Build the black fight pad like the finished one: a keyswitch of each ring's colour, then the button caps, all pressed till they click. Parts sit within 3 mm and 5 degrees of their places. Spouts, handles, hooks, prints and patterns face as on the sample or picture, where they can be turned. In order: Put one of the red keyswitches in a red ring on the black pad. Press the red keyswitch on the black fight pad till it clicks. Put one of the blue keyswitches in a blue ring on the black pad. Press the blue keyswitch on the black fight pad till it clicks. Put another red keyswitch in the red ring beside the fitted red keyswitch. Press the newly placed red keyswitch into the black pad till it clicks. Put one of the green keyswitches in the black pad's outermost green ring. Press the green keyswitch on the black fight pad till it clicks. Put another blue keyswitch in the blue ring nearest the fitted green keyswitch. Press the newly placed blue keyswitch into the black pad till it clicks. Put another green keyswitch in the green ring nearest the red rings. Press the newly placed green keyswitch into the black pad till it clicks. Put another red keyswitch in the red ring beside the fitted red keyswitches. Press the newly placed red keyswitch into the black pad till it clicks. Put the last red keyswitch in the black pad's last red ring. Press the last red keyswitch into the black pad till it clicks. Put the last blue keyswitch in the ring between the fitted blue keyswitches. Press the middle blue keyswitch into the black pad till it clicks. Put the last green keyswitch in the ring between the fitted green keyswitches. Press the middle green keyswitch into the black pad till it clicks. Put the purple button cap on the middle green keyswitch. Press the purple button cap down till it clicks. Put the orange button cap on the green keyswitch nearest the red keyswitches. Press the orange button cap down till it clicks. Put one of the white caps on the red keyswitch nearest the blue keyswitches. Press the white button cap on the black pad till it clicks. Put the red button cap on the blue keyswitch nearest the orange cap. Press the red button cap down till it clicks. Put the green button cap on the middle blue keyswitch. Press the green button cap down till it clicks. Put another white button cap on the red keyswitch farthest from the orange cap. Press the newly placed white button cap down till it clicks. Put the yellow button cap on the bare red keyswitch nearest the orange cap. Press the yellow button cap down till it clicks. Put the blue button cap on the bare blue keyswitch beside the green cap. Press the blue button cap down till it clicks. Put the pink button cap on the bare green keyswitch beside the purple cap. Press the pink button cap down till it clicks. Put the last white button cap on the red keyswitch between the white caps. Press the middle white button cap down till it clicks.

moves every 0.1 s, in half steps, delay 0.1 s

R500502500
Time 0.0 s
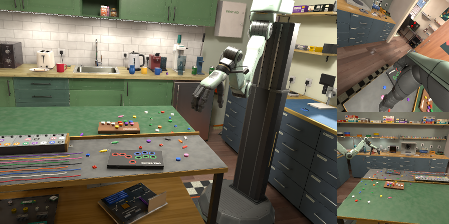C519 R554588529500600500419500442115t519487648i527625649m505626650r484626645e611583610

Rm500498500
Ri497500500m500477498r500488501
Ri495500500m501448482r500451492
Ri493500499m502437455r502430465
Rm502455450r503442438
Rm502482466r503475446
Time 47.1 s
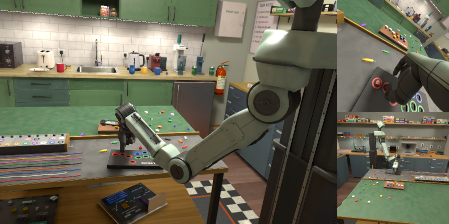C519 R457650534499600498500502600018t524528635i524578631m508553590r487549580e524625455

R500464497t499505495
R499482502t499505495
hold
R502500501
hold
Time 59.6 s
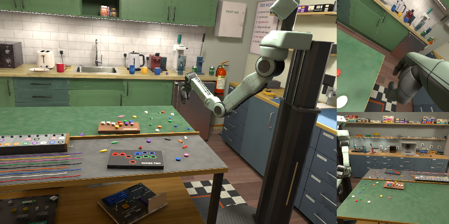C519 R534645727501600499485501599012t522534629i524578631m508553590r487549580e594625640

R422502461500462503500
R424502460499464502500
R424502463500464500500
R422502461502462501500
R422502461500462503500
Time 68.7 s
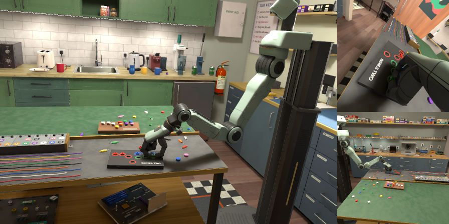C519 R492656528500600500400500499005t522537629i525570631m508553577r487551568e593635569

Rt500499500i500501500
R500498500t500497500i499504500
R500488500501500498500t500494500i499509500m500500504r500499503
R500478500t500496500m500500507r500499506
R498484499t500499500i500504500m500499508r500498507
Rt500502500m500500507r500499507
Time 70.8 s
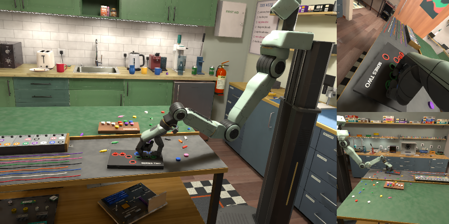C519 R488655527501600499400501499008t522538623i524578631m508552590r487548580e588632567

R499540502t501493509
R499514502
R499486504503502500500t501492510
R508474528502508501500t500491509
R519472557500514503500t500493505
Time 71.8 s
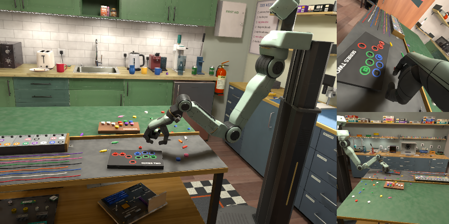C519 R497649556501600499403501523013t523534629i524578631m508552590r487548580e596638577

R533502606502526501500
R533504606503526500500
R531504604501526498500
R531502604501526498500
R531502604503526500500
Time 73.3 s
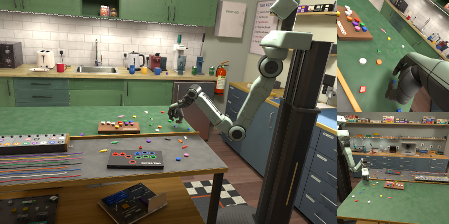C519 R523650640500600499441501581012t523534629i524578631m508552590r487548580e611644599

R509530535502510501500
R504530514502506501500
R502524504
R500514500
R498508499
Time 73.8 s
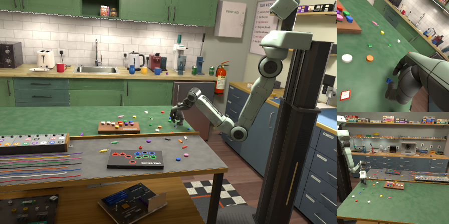C519 R524656644500600500445500584012t523534629i524578631m508552590r487548580e614645599

hold
hold
hold
R500516500
R500530500500498500500i500498500
R500530500t499503500i500495500
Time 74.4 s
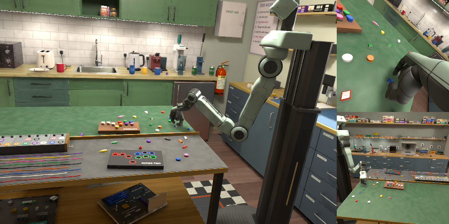C519 R524659644500600500445500584012t523534629i524578631m508552590r487548580e616646598

R501520498t499504500i500495500
R501512498t500504500i501495500
R500508500t500503500i500495500
Rt500502500i500495500
Rt500498499i499500500
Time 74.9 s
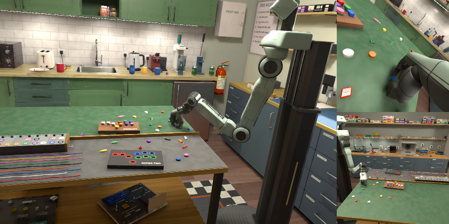C519 R524662644499600500445499583004t522538629i524571630m508552590r487548580e617646598

Rt500500499i500499499m500500499r500500499
Rt501503498i501498498m500499496r500500496
hold
Rt501504499i501496500m500500496r500500496
R500500500m500500496r500500497
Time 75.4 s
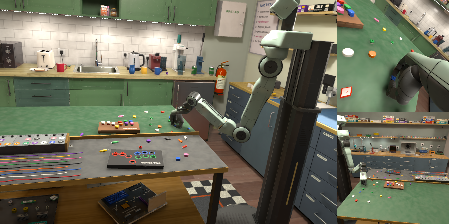C519 R524662644499600500445499583003t522538628i525570629m508552586r487548576e618646598

R498484499498498499500m500500496r500500497
R497466495498496499500t500504499i500496499m500500496r500501497
R491450471500490500500t500505499i500495498m500500496r500501497
R483446443500482500500
R475464419501476498500m500501497r500501497
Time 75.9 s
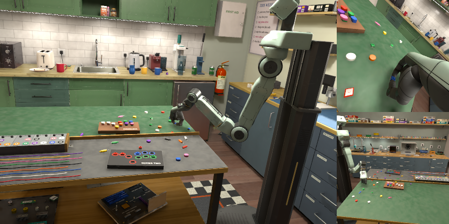C519 R523654640500600500440500580003t522539629i524569631m508552579r487549571e613645598

R469488404501474498500
R467500394500474500500
R467504394497472500500m500501498r500502498
R469504396497472500500
R468502397497474500500
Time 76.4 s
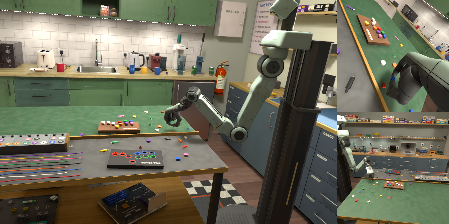C519 R514650613500600501422500563003t522539629i524569631m508554576r487551568e610644592

R466502396499474502500
R467504394500472500500
R469502396498472499500
R468502397497472500500
R468502397499472502500
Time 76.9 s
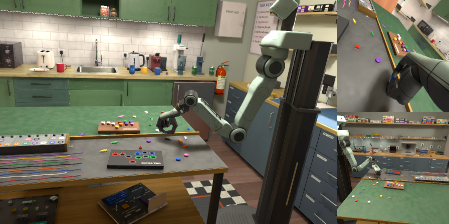C519 R506650585501600501409500541004t522539629i524569631m508554575r487552567e604642586

R468502397499474502500
R468502397497474500500
R468502397497474500500
R468502397499474502500
R469502401499474502500
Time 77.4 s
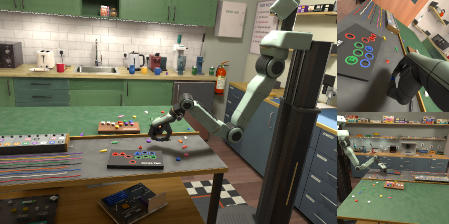C519 R497650556501600501401500517004t522539629i524569631m508554575r487552567e596638577

R473502415497478500500
R478504433497482500500
R484512457499486502500
R493520478499492502500
R497518492
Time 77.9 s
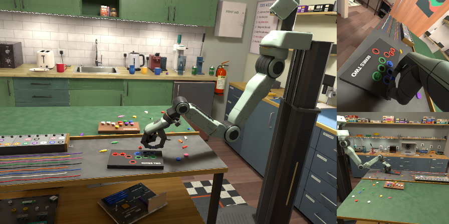C519 R491652538500600501400500500004t522539629i524569631m508554575r487552567e591635572

R498514499
R500510500
R502508501
R502506501
R499504502
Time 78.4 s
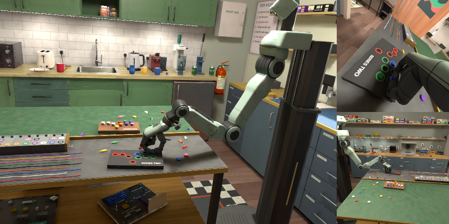C519 R491654537500600500400500499004t522539629i524569631m508554575r487552567e592636572

hold
hold
hold
R499504502
R496506502
R497506500
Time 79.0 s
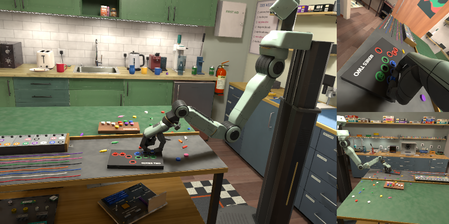C519 R490655537500600500400500499004t522539629i524569631m508554575r487552567e592635572

R500506500
R500508500
R500510500t501503499i501496498
R500508500t500501500i500499500
Rt500499500i500501500
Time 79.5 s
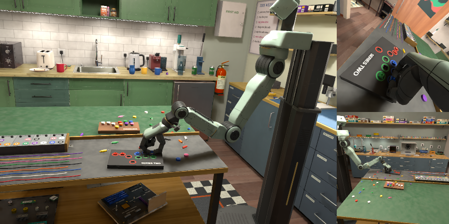C519 R490656537500600500400500499004t522538629i524569631m508554575r487552567e593636572

hold
Ri500501500
R500502500t500499499i500502500
R500498500t500497500i499504500
R500488500t500493501i498509500m500499504r500498504
R499478502t500496500i499507500m500499507r500497507
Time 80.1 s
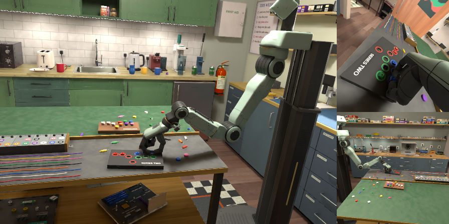C519 R490656537500600500400500499009t522535629i524573631m508554576r487552567e592636572

R499484502500500497500t500500499m500501508r500497508
R500496500t500503499m500500507r500499507
R498502499500500500500m500499506r500500505
Rm500499505r500500503
R497502500r500500502
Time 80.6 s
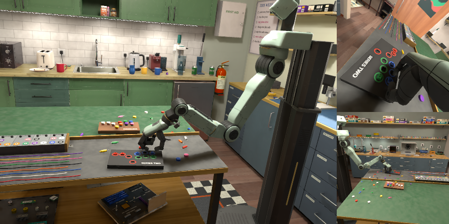C519 R490653537501600500400501499012t522534628i523579631m508552587r487549578e591635572

R483500498
R470500498500500497500
R476508497
R490516499
R502524501
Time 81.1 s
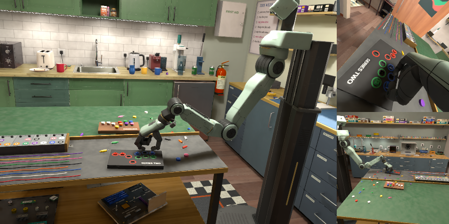C519 R485654537502600500400502499012t522535628i523579631m508552589r487549579e587632571

R504530501
R503542503
R502550501t501498504
R499548502t501497506
R499546502t501496508
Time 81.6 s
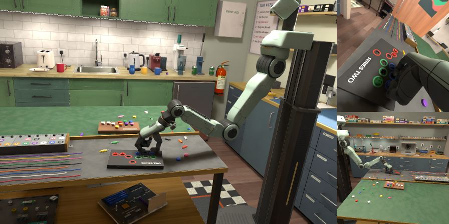C519 R486655537501600499400501499009t522538623i523579631m508552589r487549579e588633572

Rt501495508
Rt501494509
R496540502t501493510
R496514502
R496488507503502500500t501492510
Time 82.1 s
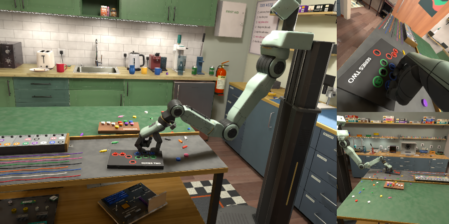C519 R486654537502600499400502499010t522537628i523579631m508552589r487549579e587633571

R496478531502506501500t501492507
R500474561500512503500
R502480589500516503500t500502497
R499494605502516501500t499505495
R495502610500518500500t499505495
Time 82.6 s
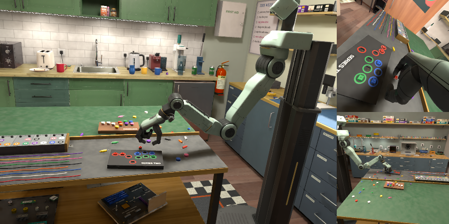C519 R485649555501600500401501510015t523532632i523579631m508552589r487549579e588634577

R496504611500518500500
R499502611502518501500
R499502611503518500500
R496502611501518498500
R495504610500518500500
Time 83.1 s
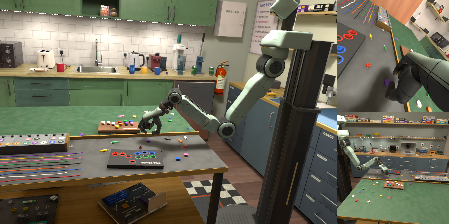C519 R485649586501600499404501527012t522534629i523579631m508552589r487549579e589635588

R496504611502518501500
R499502611502518501500
R497500609502520501500
R496502608503518500500
R496504608503518500500
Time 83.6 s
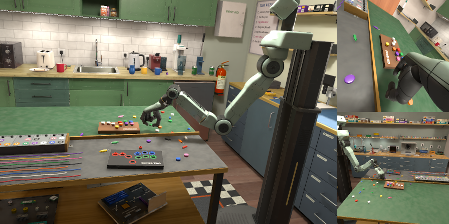C519 R484649616501600499410501543012t522534629i523579631m508552589r487549579e587635598

R497502609502518501500
R497500609502518501500
R499502611500518500500
R496502611502518501500
R496502611503518500500
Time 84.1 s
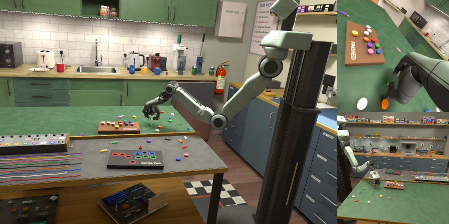C519 R483649646500600499418501558012t522534629i523579631m508552589r487549579e584631609

R496502608503518500500
R497504604502518501500
R499512587502516501500
R499522565502512501500
R498530536502508501500
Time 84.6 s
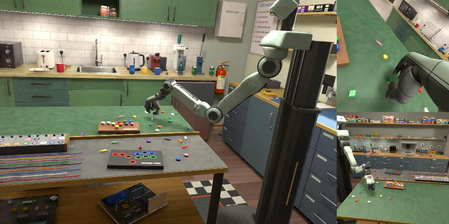C519 R483651670500600499427501569012t522534629i523579631m508553589r487549579e580626618

R498530514
R499522502
R500514497
R500508497
hold
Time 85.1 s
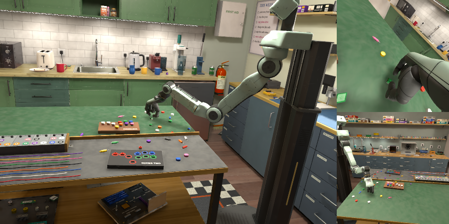C519 R482656674500600500429500571012t522534629i523579631m508553589r487549579e581626620

hold
R500502500
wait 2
R500516500
R500530500t500499500i500498500
R500530500t500503500i501495500
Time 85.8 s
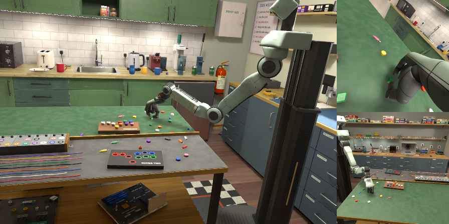C519 R482659674500600500429500571012t522534629i523578631m508553589r487549579e581627619

R500522500
R500512500t500504500i501495500
R500506500i500495500
Rt500502500i500495500
Rt500502499i500495500
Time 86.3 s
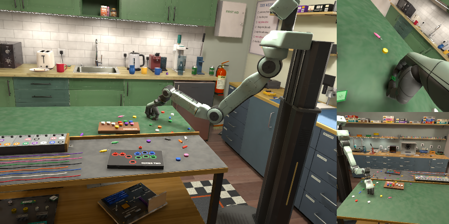C519 R482662674500600500429500571004t522538629i524571630m508553589r487549579e582627619

Rt500499499i500499500
R500506500t500502498i500498498m500500497r500500497
Rt501503498m500500496
Rt501505498i501496499r500500496
R500500500m500500496r500500497
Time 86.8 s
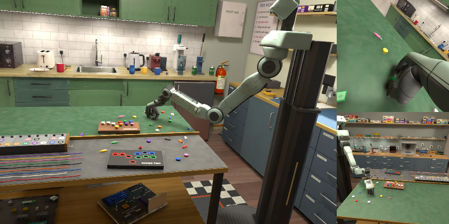C519 R482662674500600500429500571003t522539628i524570629m508553586r487549576e582627619

R500484500t500504499m500500496r500500497
R500464494500498500500m500500496r500500497
R497442470500494500500m500500496r500501497
R498438442500490500500m500500496r500501497
R496458414500486500500
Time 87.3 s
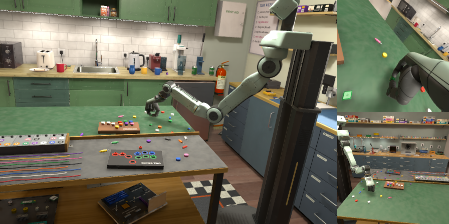C519 R482651668499600500426499568003t522539628i525569630m508553579r487550571e581627617

R496486395500484497500t501505499i501496498m500501497r500501497
R494500388500482497500
R494502388500482500500
R497502388500484500500i500495498r500501499
R497502388498484499500
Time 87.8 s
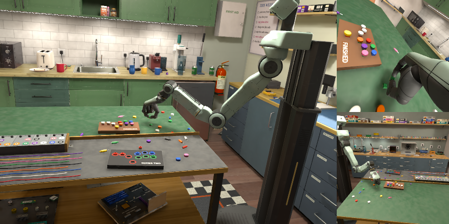C519 R481649638500600501417499555003t522540629i525569631m508554576r487551568e583631605

R495504390498484499500
R494504391497484500500
R494502388497482500500
R494502388498482499500
R495502390498484499500
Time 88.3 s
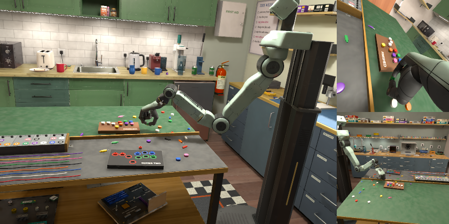C519 R479649607500600501409500541003t523540629i524569631m508554576r487552568e584633594

R495502390500484500500
R495502390499484502500
R495502390497484500500
R495502390498484499500
R495502390500482500500
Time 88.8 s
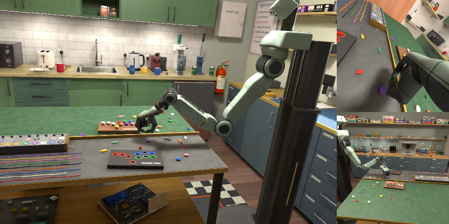C519 R478649577500600500404500527003t523540629i524569631m508554576r487552568e584632584

R495502390499482502500
R495502390497484500500
R495502390498484499500
R495502390500484500500
R494502391499484502500
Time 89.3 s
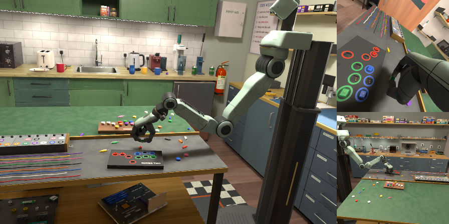C519 R477649546500600501401500512003t523540629i524569631m508554576r487552568e581629572

R494502397499484502500
R497504410499486502500
R498510429498488499500
R498518456498492499500
R499526480499496502500
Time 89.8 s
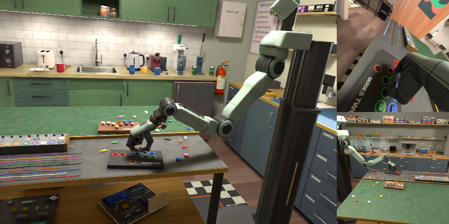C519 R476651524501600501400501500003t523540629i524569631m508554576r487552568e578624563

R498522496
R500514500
R502510501
R502508501
R499504502
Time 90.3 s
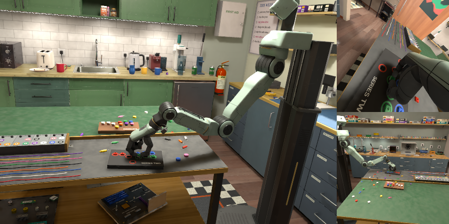C519 R476655524500600500400500499003t523540629i524569631m508554576r487552568e580625564

hold
R500504500
hold
R500502500
hold
R500502500498498499500
R499502502501492493500t500503499i501495497
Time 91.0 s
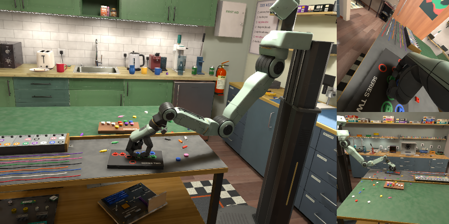C519 R475655524500600500400500499003t523540629i524569631m508554576r487552568e579625564

R497502503502488489500
R496504502499490492500
R500508500
R500508500
R500508500t500503499i501496498
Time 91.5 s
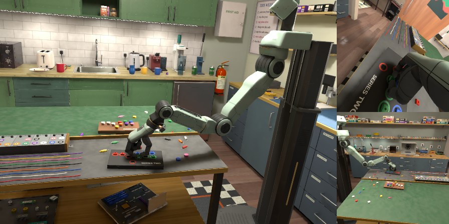C519 R475655524506600500400506492003t522539629i524569630m508554576r487552568e577623564

R500508500t500501500i500499500
Rt500499500i500501500
hold
R500502500t500499500i500501500
Rt500499500i499501500
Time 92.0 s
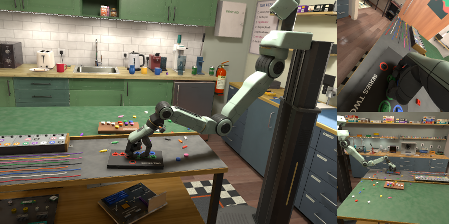C519 R475656524506600500400506492004t522538629i524570630m508554576r487552568e577624564

R500498500t500496500i499504500
R500488500500500503500t500494501i499509500m500499504r500499503
R501480498t500496500m500499508r500497507
R501486498500500503500t500499500i499504500m500498509r500497508
R500496500t500501499m500500507r500499507
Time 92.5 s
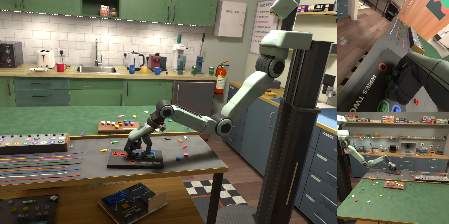C519 R475653524504600500400504492013t522533629i523578630m508552582r487549573e577624564

Rm500500505r500500505
hold
R497502500m500500502
R481500497500500503500r500500501
R468500494499500504500
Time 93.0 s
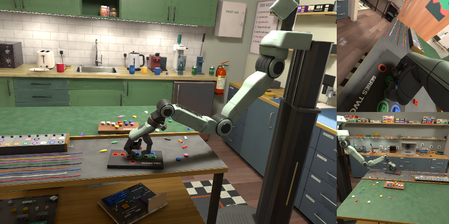C519 R475653524503600500400503492012t522534628i523578630m508552589r487549579e576623564

R474508496
R490518499
R500522500
R504530501
R504544501
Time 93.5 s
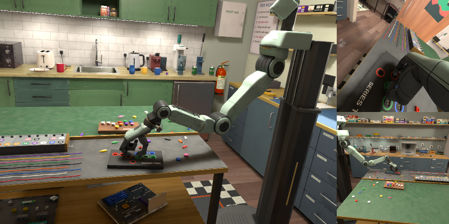C519 R470654523502600500400502492011t522535627i523579630m508552589r487549580e575622564

R502552501
R500552503t501498504
R499548502t501497506
Rt501496507
Rt501495508
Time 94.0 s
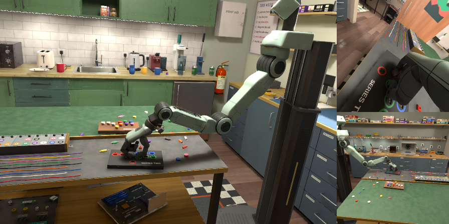C519 R471655523501600499400501492009t522537623i523579630m508552589r487549580e575622564

R496542502t501494508
R494514500t501494509
R496486505t501493509
R509474524503502500500t501493508
R526472549
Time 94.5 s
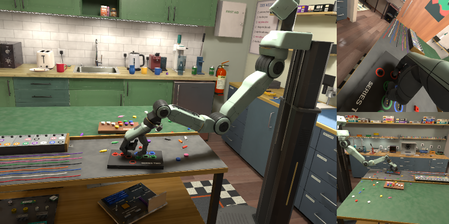C519 R471652525503600500400503493015t523531633i523579630m508552589r487549580e575622564

R541480575500504503500t500502498
R547494589t499505495
R546504593500504500500
R544506592501504498500
R546504593501504498500
